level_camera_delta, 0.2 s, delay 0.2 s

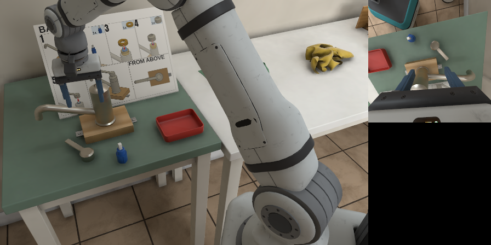R -267 518 696, 0 100 0, -96 0 -27, 73. Base. Camera 687, 0 65 76, 100 0 0

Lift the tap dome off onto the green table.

R517491571500541500500 B500500500
